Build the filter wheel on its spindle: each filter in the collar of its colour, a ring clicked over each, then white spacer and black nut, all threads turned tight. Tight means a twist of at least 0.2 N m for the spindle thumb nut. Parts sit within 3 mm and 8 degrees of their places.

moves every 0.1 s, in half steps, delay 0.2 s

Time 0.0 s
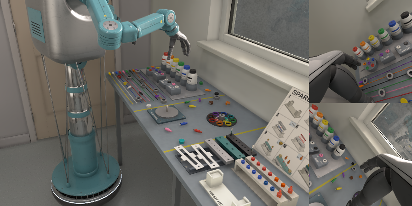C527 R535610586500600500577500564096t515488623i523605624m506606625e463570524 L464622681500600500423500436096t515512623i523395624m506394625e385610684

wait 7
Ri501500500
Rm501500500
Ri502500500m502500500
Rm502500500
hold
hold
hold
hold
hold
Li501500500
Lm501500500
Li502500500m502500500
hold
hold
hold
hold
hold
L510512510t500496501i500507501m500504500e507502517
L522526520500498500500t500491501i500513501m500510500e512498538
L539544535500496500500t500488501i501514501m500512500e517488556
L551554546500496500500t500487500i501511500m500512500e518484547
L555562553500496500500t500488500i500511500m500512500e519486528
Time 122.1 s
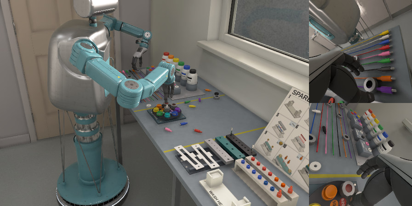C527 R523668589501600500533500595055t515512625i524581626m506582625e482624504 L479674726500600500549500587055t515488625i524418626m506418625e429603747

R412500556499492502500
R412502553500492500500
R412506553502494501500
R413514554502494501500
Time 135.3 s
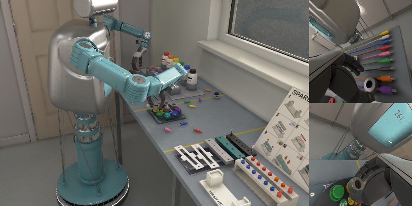C527 R510673573500600500411500547030t515524624i523569625m507569626e488622512 L479674726500600500549500587055t515488625i524418626m506418625e429603747

R497506500
hold
hold
R500500500
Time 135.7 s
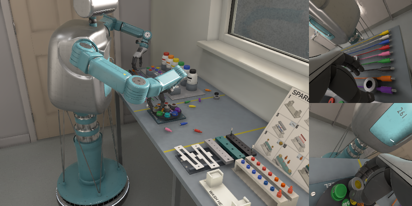C527 R510675573500600500411500547030t515524624i523569625m507569626e488623512 L479674726500600500549500587055t515488625i524418626m506418625e429603747

hold
Rt500504499i500499499m500497499
Rt500499500i500499500m500499500
Ri500501500m500501500
Rt500499500i500502500m500502500
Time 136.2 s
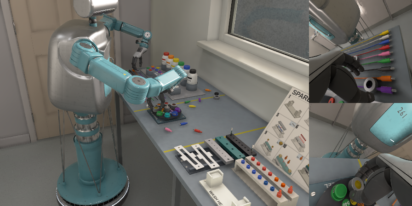C527 R509675573500600500411500547031t515523624i523568625m507569626e488623512 L479674726500600500549500587055t515488625i524418626m506418625e429603747

Rt500498500i500503500m500503500
Rt500497500i500503500m500503500
Rt500495500i500506500m500506500
Rt500497500
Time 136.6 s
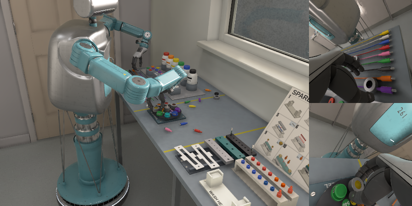C527 R509675573500600500411500547035t515521624i524571625m507571626e488623512 L479674726500600500549500587055t515488625i524418626m506418625e429603747

hold
hold
Rt501500500
R500498500
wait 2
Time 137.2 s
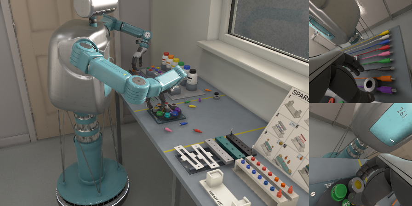C527 R509675573500600500411500547044t515518624i524576625m507577626e488623512 L479674726500600500549500587055t515488625i524418626m506418625e429603747

hold
R498486496500504500500t500501500i500499500m500499499
R496476492500510500500
R489476480500522500500m500499500
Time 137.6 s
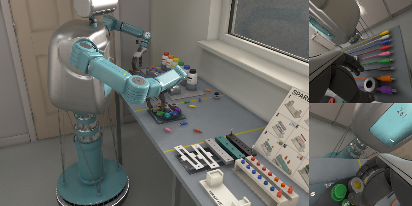C527 R509675573500600500412500547044t515518624i524576625m507576626e488623512 L479674726500600500549500587055t515488625i524418626m506418625e429603747

R483486471500532500500
R479492463500538500500
R479494463500538500500
R479494463500538500500e450484443
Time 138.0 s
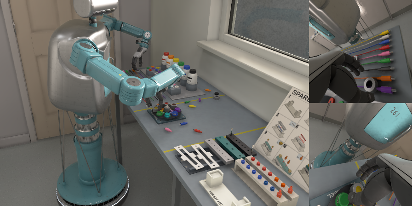C527 R507671568500600500421500562042t515518624i524575625m507575625e484621505 L479674726500600500549500587055t515488625i524418626m506418625e429603747

R481496465502538501500e447482446
R482496463502540501500
R480496462500540500500
R479496463500538500500
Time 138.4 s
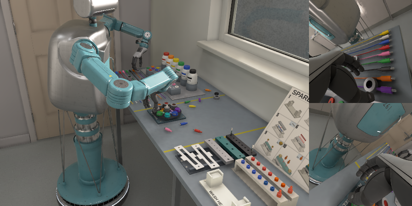C527 R502669561500600500441500581042t515518624i524575625m507575625e473619493 L479674726500600500549500587055t515488625i524418626m506418625e429603747

R481496465500538500500
R481496465500538500500
R481496465500538500500
R479496463502538501500
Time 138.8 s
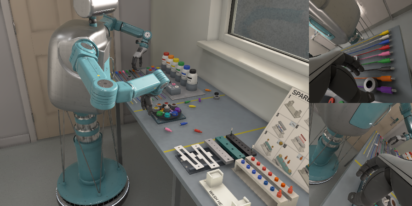C527 R498669553501600500467500594042t515518624i524575625m507575625e460615484 L479674726500600500549500587055t515488625i524418626m506418625e429603747

R481496465502538501500
R483498471500530500500
R489500480500522500500
R495502489500512500500
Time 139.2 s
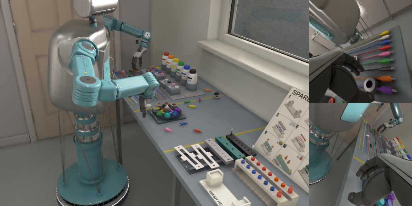C527 R494668546500600500494500600042t515518624i524575625m507575625e446609478 L479674726500600500549500587055t515488625i524418626m506418625e429603747

hold
hold
hold
L500520500t500495500i500505500m500505500
L500538500
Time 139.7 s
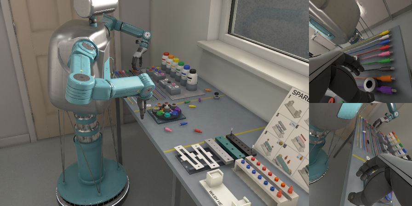C527 R493668544500600500501500600042t515518624i524575625m507575625e441607477 L479674726500600500549500587055t515488625i524418626m506418625e429603747

L500536500t500495500i500505500m500505500
L501522498t500496500i500506500m500505500
L501510498t500496500i500506500m500505500
Lt500496500i500506500m500505500
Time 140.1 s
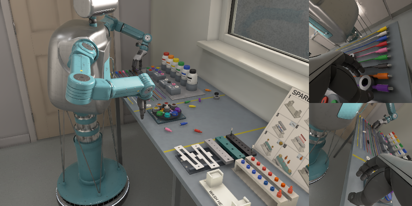C527 R493668544500600500501500600042t515518624i524575625m507575625e441607477 L479680726499600500549500587046t515484625i524423626m506423625e431603747

Lt500495500i500506500m500505500
Lt500495500i500506500m500505500
Lt500495500i500506500m500505500
Lt500500499i500501500m500505500
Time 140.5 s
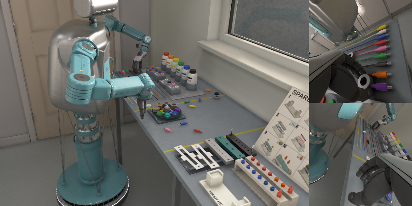C527 R493668544500600500501500600042t515518624i524575625m507575625e441607477 L479681725500600500549500587034t515479625i524430626m506429625e432603747

Lt500496499i500503499m500501499
Lt501491498i499505498m500503498
Lt501489498i499506498
hold
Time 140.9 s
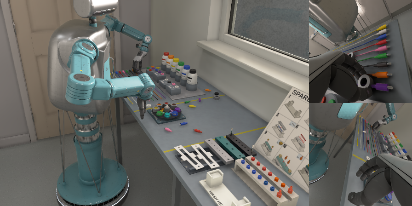C527 R493668544500600500501500600042t515518624i524575625m507575625e441607477 L479681725500600500549500587030t515478624i524433626m506432625e432603747

hold
L500480500
L502458494i499506499m500504499
L510440468500496500500
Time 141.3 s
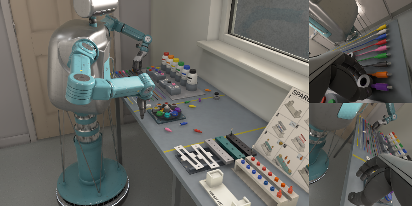C527 R493668544500600500501500600042t515518624i524575625m507575625e441607477 L479681725500600500549500587029t515477624i524433625m506432625e432603747

L518434439500490500500t501490498
L524442417500486500500
L525458405500484500500t501488498
L528472397500484500500t501487497i499507498m500505498
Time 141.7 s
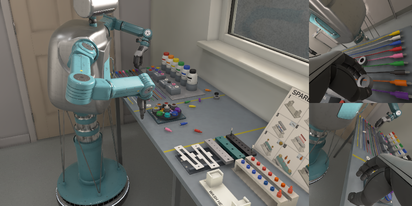C527 R493668544500600500501500600042t515518624i524575625m507575625e441607477 L482669717500600500545500589029t515477624i524433626m506432625e430602747

L531480397498484499500
L532486395497482500500
L530490394497482500500
L530494394498482499500e566496490
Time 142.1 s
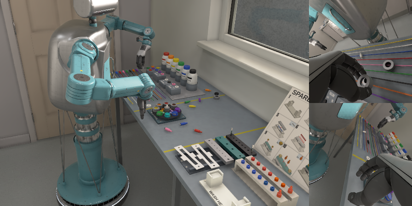C527 R493668544500600500501500600042t515518624i524575625m507575625e441607477 L487663696500600501534499594028t515476624i524433626m506433625e435602747

L531496393498482499500
L531498393498482499500
L530500394498482499500
L532500395498482499500
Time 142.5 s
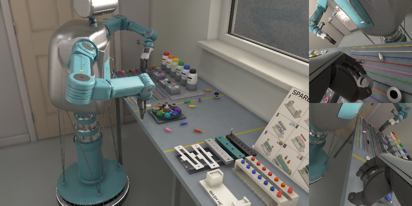C527 R493668544500600500501500600042t515518624i524575625m507575625e441607477 L493661673500600501522499598028t515476624i524433626m506432625e449602744

L531500393498482499500e590494455
L531502393500482500500e591492447
L531502393500482500500e591492437
L531502393498482499500e586492429
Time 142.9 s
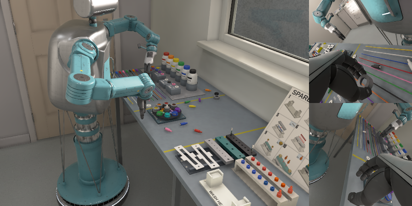C527 R493668544500600500501500600042t515518624i524575625m507575625e441607477 L499661651500600501509500600028t515476624i524433626m506432625e467601737

L533502394498482499500e580490427
L535500395500482497500e576490416
L533500394500482497500e569492412
L533500394498484499500e561494406
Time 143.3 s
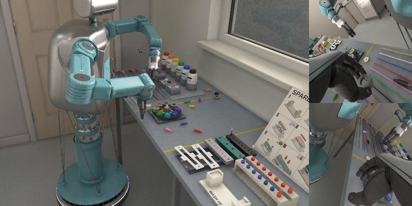C527 R493668544500600500501500600042t515518624i524575625m507575625e441607477 L505661629499600501496499600028t515476624i524433626m506432625e484599722

L533502394498482499500
L534502392500482497500
L534502392500482497500
L533502394498482499500e530502394
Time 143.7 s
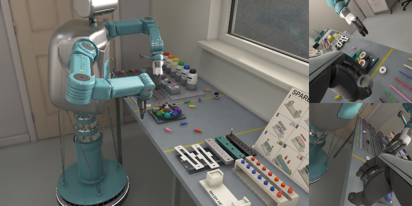C527 R493668544500600500501500600042t515518624i524575625m507575625e441607477 L510661606499600500484500599028t515476624i524433626m506432625e497598703

L533502394500482500500
L535502395500482497500
L533506394500482497500
L535514395500482497500
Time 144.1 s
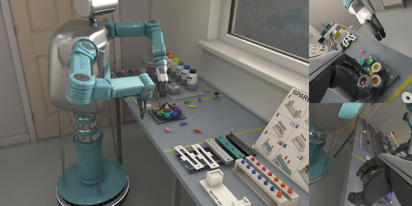C527 R493668544500600500501500600042t515518624i524575625m507575625e441607477 L516661584499600500472499596028t515476624i524433626m506432625e503598681

L532526403500484497500e489554397
L523536428500488497500e486568426
L514542459501492498500e485560455
L510530485e490536479
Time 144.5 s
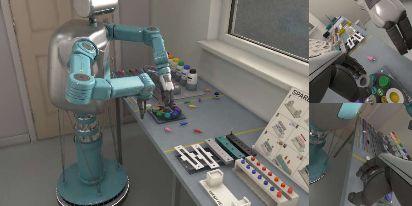C527 R493668544500600500501500600042t515518624i524575625m507575625e441607477 L522665563499600500461500592028t515476624i524433626m506432625e503604659

hold
L503502500
hold
hold
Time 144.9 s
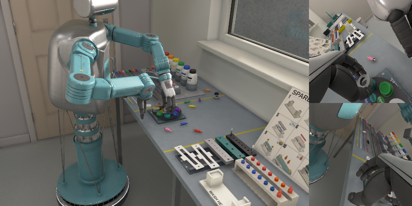C527 R493668544500600500501500600042t515518624i524575625m507575625e441607477 L523669559500600500459500591028t515476624i524433626m506432625e501612652

L498510499
L498520499e496522499
L500524500e496528499
L500520500e494526501
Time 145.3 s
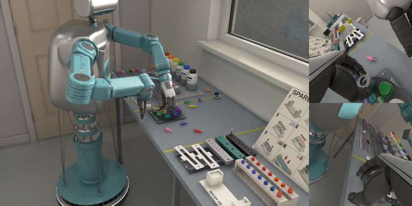C527 R493668544500600500501500600042t515518624i524575625m507575625e441607477 L523671559500600500459500591028t515476624i524433626m506432625e500613652

L500514500
L500512500
hold
hold
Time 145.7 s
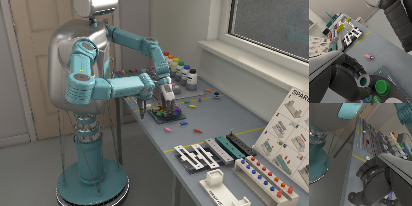C527 R493668544500600500501500600042t515518624i524575625m507575625e441607477 L523674559500600500459500591028t515476624i524433626m506432625e499618652

hold
Lt501491498i499506498m500503499
Lt500497500i500502500m500501500
Lt500501500i500499500m500499500
Lt500501500i500499500m500499500
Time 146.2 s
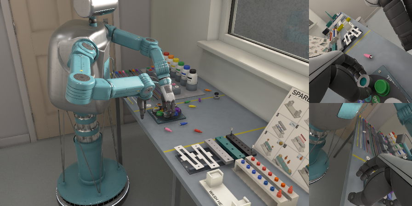C527 R493668544500600500501500600042t515518624i524575625m507575625e441607477 L523675559500600500459500591029t515476624i524433625m506432625e499618652

Lt500502500i500498500m500498500
Lt500502500i500498500m500498500
Lt500505500i500493500m500494500
Li500493500
Lm500496500
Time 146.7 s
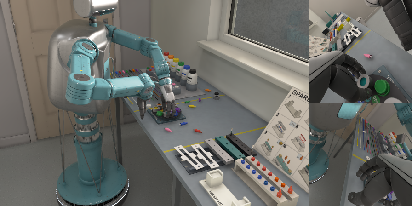C527 R493668544500600500501500600042t515518624i524575625m507575625e441607477 L523675559500600500459500591034t515479624i524431626m506430625e499618652

Lt501501500m500498500
hold
L500498500
hold
L500498500
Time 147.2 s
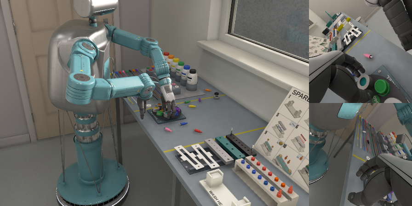C527 R493668544500600500501500600042t515518624i524575625m507575625e441607477 L523675559500600500459500591044t515483624i524424626m506424625e499618652

hold
hold
L499480504t500505500i499495500m500495500
L495460514m500494500
L486452544
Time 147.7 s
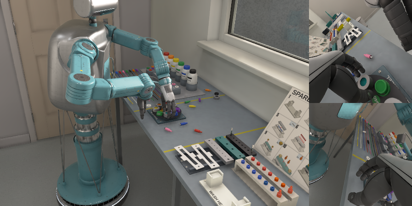C527 R493668544500600500501500600042t515518624i524575625m507575625e441607477 L523675559500600501459500591045t515483624i524424626m506424625e499618652

L477456579i500498500
L472468600e512480608
L467480606e504484613
L465492610e494492613
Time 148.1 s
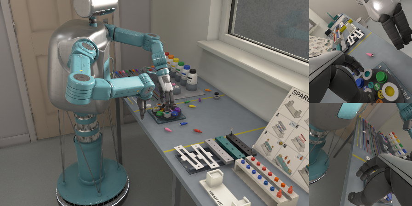C527 R493668544500600500501500600042t515518624i524575625m507575625e441607477 L520665571501600500459500591054t515488624i523419626m506418625e502614662

L466498611e484498611
L466500611e475496609
L466500611e466496608
L466502611e457496607
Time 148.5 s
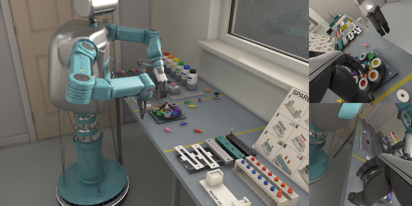C527 R493668544500600500501500600042t515518624i524575625m507575625e441607477 L514663593501600500459500591055t515488624i524418626m506418625e502612686

L466502611e447494607
L465502610e438492603
L465502610e426488602
L468502609e416488595
